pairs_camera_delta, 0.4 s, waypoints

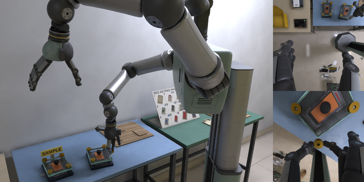R -143 334 1329, -2 95 30, 22 -29 93, 21, tips 0 -21 145, 23 82 144, 0 19 146, -23 79 145. L -267 -29 775, -21 87 44, 86 -5 51, 126, tips 0 76 145, 23 -74 147, 0 -74 147, -23 -74 147. Base. Camera 1588, 1 -96 -29

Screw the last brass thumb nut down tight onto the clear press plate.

R: position x=+0 y=+13 z=+2 rotation rx=-0.4 ry=-0.4 rz=-0.4 grip=-15 thumb thumb_x=+0 thumb_y=+8 thumb_z=-3 index index_x=+0 index_y=+0 index_z=+0 middle middle_x=+0 middle_y=-12 middle_z=-4 ring ring_x=+0 ring_y=+0 ring_z=+0 | L: position x=+0 y=-1 z=+1 rotation rx=-0.1 ry=+0.0 rz=+0.0 | base forward=+0 left=+0 turn_left=+0.0
